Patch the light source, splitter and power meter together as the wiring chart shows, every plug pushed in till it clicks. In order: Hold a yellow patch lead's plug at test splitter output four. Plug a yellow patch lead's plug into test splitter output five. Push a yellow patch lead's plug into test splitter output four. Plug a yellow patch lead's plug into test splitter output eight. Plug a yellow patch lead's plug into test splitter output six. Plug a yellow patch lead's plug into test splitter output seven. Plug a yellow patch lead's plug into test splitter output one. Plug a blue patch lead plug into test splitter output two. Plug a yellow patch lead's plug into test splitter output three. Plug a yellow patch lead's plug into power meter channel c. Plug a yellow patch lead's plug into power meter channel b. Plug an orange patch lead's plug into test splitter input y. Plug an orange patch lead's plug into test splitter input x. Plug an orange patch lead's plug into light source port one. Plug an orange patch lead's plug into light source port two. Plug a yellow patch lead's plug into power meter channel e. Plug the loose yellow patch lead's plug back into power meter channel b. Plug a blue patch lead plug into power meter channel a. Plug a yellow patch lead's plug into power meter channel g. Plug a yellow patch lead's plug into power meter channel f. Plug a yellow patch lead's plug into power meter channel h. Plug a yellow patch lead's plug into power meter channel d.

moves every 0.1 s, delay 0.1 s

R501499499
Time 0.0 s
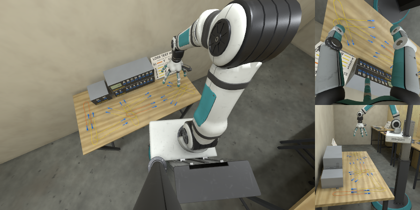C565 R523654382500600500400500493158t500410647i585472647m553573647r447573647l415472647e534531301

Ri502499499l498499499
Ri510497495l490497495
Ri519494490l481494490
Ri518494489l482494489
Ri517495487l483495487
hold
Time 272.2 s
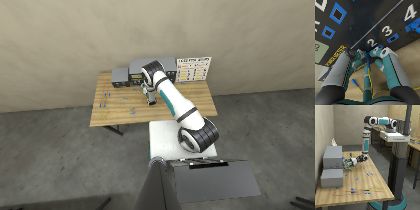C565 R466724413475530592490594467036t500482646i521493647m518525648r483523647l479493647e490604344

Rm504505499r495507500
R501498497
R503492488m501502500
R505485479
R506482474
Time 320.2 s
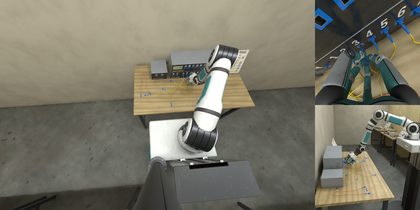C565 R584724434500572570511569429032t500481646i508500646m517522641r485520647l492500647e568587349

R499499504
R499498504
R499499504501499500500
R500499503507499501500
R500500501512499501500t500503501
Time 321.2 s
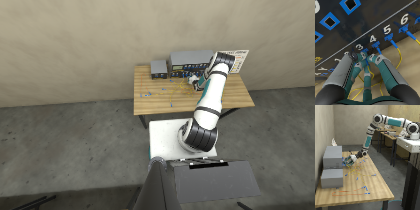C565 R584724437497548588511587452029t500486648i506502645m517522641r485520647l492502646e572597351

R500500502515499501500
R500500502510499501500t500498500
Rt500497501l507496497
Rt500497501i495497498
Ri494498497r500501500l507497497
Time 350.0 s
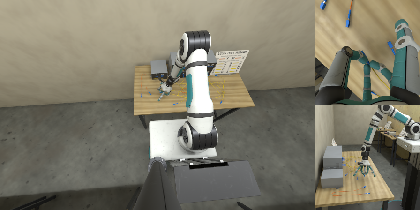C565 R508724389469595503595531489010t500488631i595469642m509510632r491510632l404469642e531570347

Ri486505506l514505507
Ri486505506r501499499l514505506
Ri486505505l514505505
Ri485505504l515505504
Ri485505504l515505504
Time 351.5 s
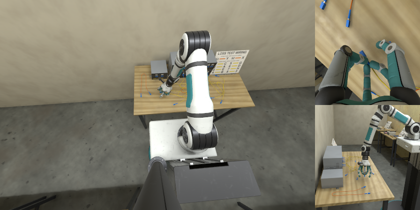C565 R508724389469595503595531489009t500489630i544486652m508510632r491510632l456486652e531570347

Ri490503499l511503498
Ri491503499l511503498
Ri491503499l510503498
Ri490503498l510503498
hold
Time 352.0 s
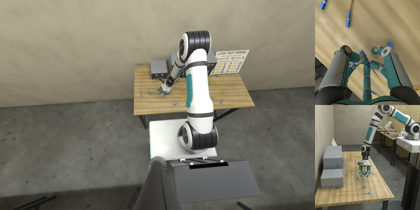C565 R508724389469595503595531489009t500489630i527491650m508510632r491510632l475492649e531570347

hold
Rt500496508i494502500l506502500
Ri494502500l506502500
Rt500497507i494502500l506502500
Rt500495507i493502499l507503498
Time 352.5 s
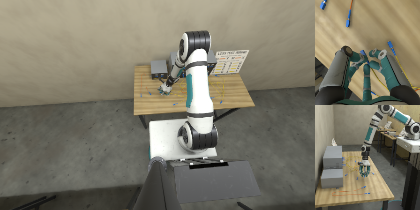C565 R508724389469595503595531489010t500487636i517494649m508510632r491509632l485495648e531570347

Rt500492508i492502498l506502498
Rt500488508
Rt500485508l504501499
hold
Rt500501499i497501499l502501499
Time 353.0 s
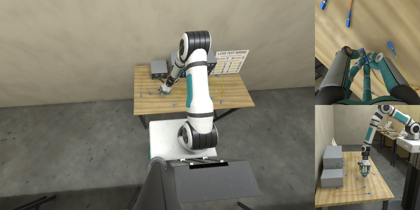C565 R508724389469595503595531489018t500474647i510497648m508509632r491509632l490497647e531570347

Ri495502498l503501498
Rt500505498i493503496l505501497
Ri491503495l506501496
Ri490503494m505506502r495506502l509502494
Ri487503492m504507502r496507502l512503492
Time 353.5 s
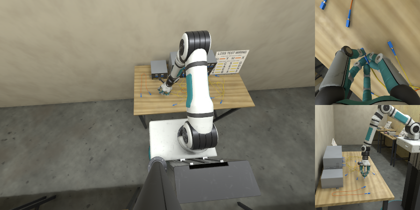C565 R508724389469595503595531489017t500476647i509498647m508510632r491509632l491497647e531570347

Rm506510507r494511507
Rm505508506r495508506l511501494
Ri488501493
Rm503503504r498503504
hold
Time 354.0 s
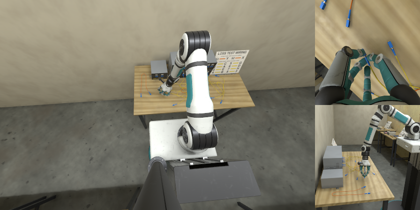C565 R508724389469595503595531489035t500476647i508499646m515521638r484521638l492499646e531570347

hold
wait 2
Rt500508500
hold
Rt500508500
Rt500509498
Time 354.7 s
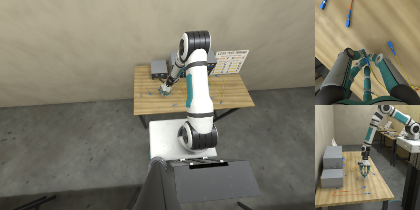C565 R508724389469595503595531489035t500480648i508499646m517522641r483522641l492499646e531570347

Rt500510497
Rt500510495
hold
hold
hold
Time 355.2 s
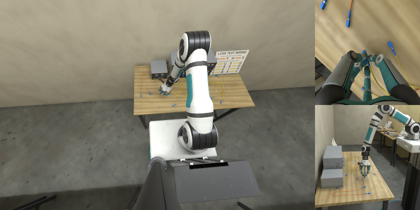C565 R508724389469595503595531489030t500487646i508502646m517522641r483522641l492501646e531570347

R511493492499504502500
R523487487497510503500
R535485489497518507500
R542487495498524510500
R546492505499527511500
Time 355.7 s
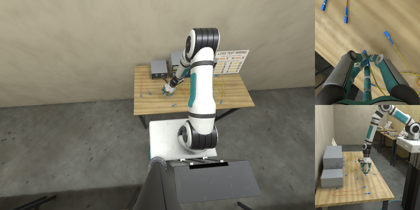C565 R516720385465593506590535474030t500488646i508502646m517522641r483522641l492501646e539566345

R546497515501528511500
R547500520504528511500
R548500522506528510500
R549500523508528509500
R550499525509528508500
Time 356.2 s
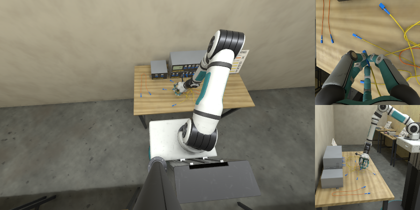C565 R541718394455584531556553437030t500488646i508502646m517522641r483522641l492501646e560568343

R552500525510528506500
R552500526512527504500
R550502530513525502500
R545505535514523500500
R536510543515520497500
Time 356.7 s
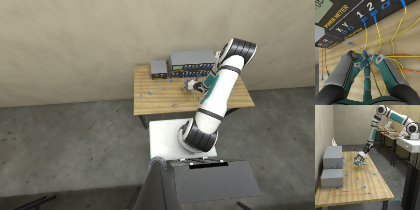C565 R569718410471570565515571431030t500488646i508502646m517522641r483522641l492501646e574576342

R527514547514517496500
R517514540511510496500
R510510529508504497500
R504504515504501498500
hold
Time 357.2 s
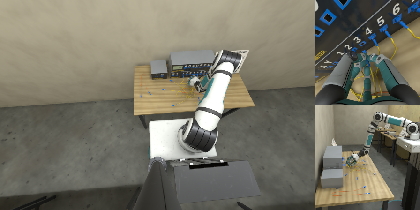C565 R584724431493554584503584446030t500488646i508502646m517522641r483522641l492501646e575593348

R498499500
hold
R499499501
R498499506500500498500
R496500511500500497500
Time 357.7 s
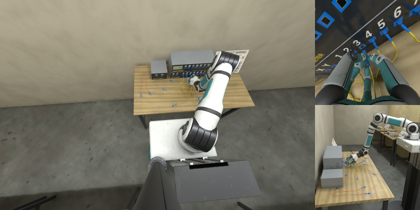C565 R584724433493554584504584446030t500488646i508502646m517522641r483522641l492501646e574594349

R496500510
R499499506
R500498504
R499499503501500500500
R499499503507500500500
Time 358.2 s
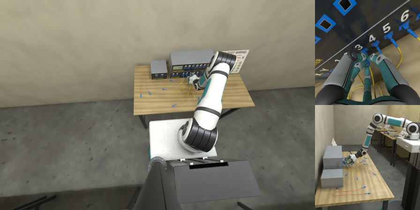C565 R584725437495554584506584446030t500488646i508502646m517522641r483522641l492502646e572596350

R499500503513499501500
R500501503516499501500
R501500504516500501500
R500499503510500501500
hold
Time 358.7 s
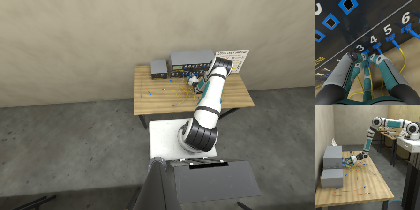C565 R583725439494536593505593464028t500489645i507504645m517522641r483522641l491503645e574606351

R500497502
hold
Rt500496502m495496501r504495501
Rt500507500
Rt500509499m495496501r504495501
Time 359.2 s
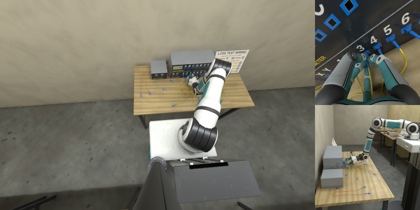C565 R583725439493533594505594467027t500489645i507504645m516521642r484522642l491503645e574607351

R500497502501500500500t500510499m496495501r504495501
R500498502t500510497m496495500r504495500
Rt500511496m497495500r504495500
Rt500511494m497495500r504495500
hold
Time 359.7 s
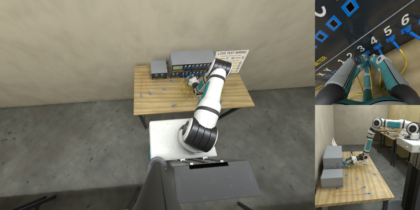C565 R583724439493533594505594468016t500492649i507504645m511516644r489516644l491503646e575607351

hold
hold
R500499505
R500499507
R500498509
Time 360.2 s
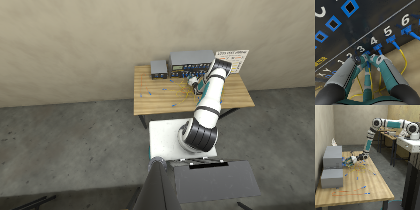C565 R583724439493533594505594468014t500492648i507504645m511516646r491516646l491504646e575607351

R500498510
hold
hold
hold
R499499501
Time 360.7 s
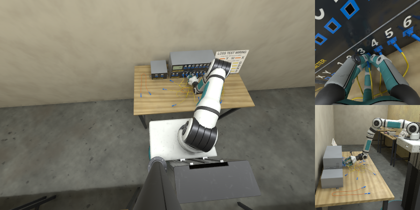C565 R584724441493533594505594467014t500493648i507504645m511516646r491516646l491504645e574607352

R499499497
hold
hold
hold
Rt500491500i506498501m504505499r495504499l494498501
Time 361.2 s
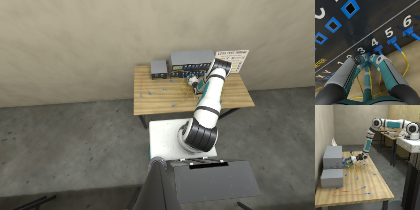C565 R583724440493533594505594468015t500492648i508504645m511516646r491516646l491503646e574607351

hold
Rt500491500i506498501m504505500r495504500l494498501
Rt500492500i506498500m506507501r494507501l494498500
Rt500497499i505495500m506507501r494507501l495496500
Rt500500499i505494500m506508501r495507501l495494500
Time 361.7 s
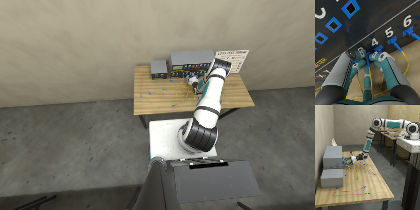C565 R583724440493533594505594468035t500480648i515501646m517523645r484522645l484500646e574607351

Rt500502499i506494501m505508501r494508501l495494501
Ri505495501
Ri503497501l498498500
hold
hold
hold
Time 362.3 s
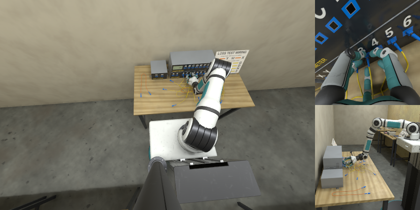C565 R583724440493533594505594467047t500481647i521494647m522530646r477531647l479494646e574607351

hold
R499500499
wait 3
R501492488
R501484477
R502481473
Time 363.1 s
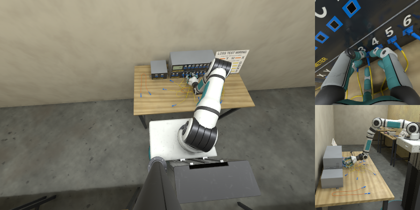C565 R583723438493533594505594467048t500481647i521494647m522531646r477531647l479494646e575605350

R501483475
R501489485
hold
hold
hold
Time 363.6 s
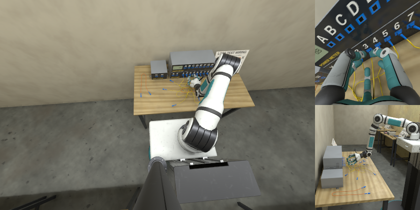C565 R584717429493533594505594468048t500481647i521494647m523531646r477531647l479494646e577597348

hold
R494494486496498503500t500480497i561480502m501501496r499501496l439480502
R487490474492494505500t500482492i592470482m499498492r501499492l409470483
R481485464488488508500t500490488m497496489r503496489
R474485460484482509500t500501489m495494490r505494490
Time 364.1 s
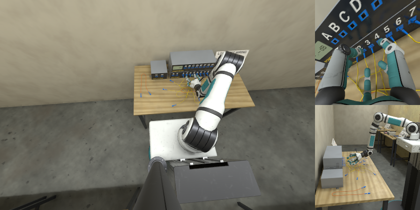C565 R581715423488538592503593462056t500467644i572477652m522531642r477531642l428477652e578592346

R465488465482477506500t500507494m495493494r506492494
R457493474483474503500t500507497m494492497r506492497
R454496482484473498500t500505499m497495499r504495499
R454498487486473494500t500503500m497496500r503496500
R455499490488473490500t500505500m497496500r503496500
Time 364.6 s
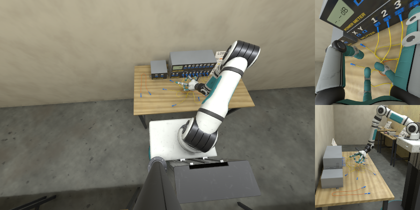C565 R560711407453560564516578439035t500474633i613464629m515521632r485520633l388464630e576576341

R456499490489473488500t500506500m497496500
R456498490491473486500t500504498i499500501m498498498r502497498l501500501
R458499491493474484500t500501500i500499500m500499500r501499500l499500499
R458503495495474483500t500501500i500500501m500499500r501499500
R459509498497475483500t500504498i496501503m498496498r502497498l503501503
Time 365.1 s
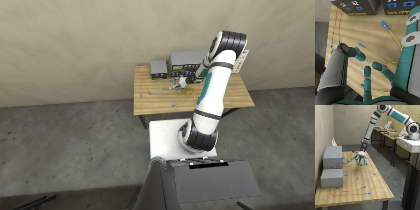C565 R536711401447581525562557446025t500479632i613463629m512517632r488516632l388464630e558568344

R463518504499476482500t500501500i499500501m499500500r500499500l500499500
R467524509501477482500i502500498m500501501r499501501
R474525511502483488500i504499496
R481520509502491495500t500499501l499500499
R491511505501496498500i503499497
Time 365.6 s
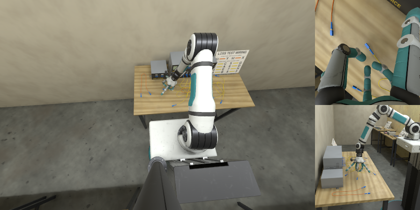C565 R517723404469595505593531480023t500481632i610464631m511516632r488516633l388463630e537576350

R498503501i502499498
hold
Ri503499497
hold
hold
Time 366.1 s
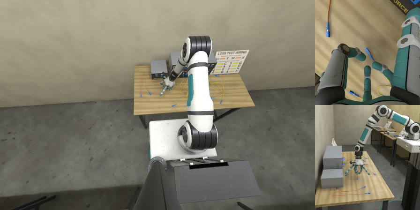C565 R515725405470595505593531482024t500480633i611464631m511516632r488516633l387463629e536577351

hold
R502498499
hold
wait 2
R501508499
R501517499
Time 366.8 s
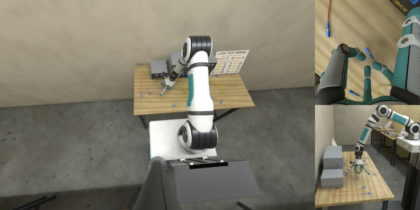C565 R516725405470595505593531482024t500480633i611464631m511516632r488516633l387463629e536577351

R501521499500499500500
R501520499
R501515499
R501509499
R501504499
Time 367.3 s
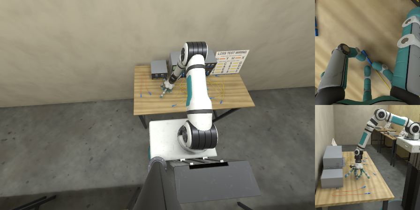C565 R516736405470595505594530483024t500480633i611464631m511516632r488516633l387463629e536585354

hold
hold
Rt500504500i502500498m498497500r502497500
Rt500505500m498496500r503496500
Rt500505500m497496500r503496500
Rt500501499i502499498m499499499r501499499
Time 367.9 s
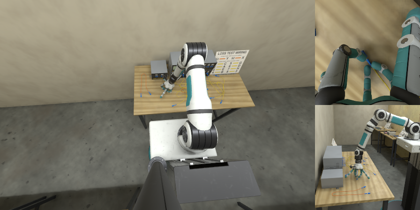C565 R516736405470595505594530483018t500483633i611464631m510514632r490514633l387463629e536586355

Rt500503498i500499499m498498498r502498498l503501503
Rt500504497i497501503m498497498r502497498l506502505
Rt500504498i494502505l506502505
Ri494502505r502498499l506502505
Ri495502504l506502505
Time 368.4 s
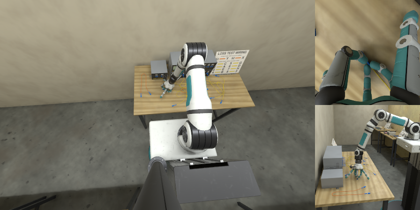C565 R516736405470595505594530483011t500488631i607465635m509511631r491511631l392465634e536586355

Ri495501503m498499499l506502505
Ri497501502l506502504
R501497499i497501502l506502504
R501493499i496502503l505502503
R501482499i496501502l505502503
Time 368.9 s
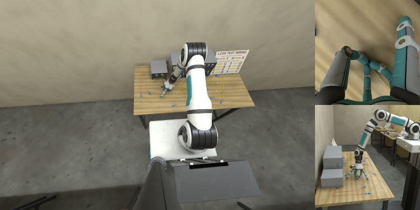C565 R516736405470595505594530483010t500488631i600467640m509510631r491511632l401468640e536586354

R500465500i498500501
R501465499i499500500l503501502
R501481499i498501501l503501501
hold
Rt500501500i497501501m497499499
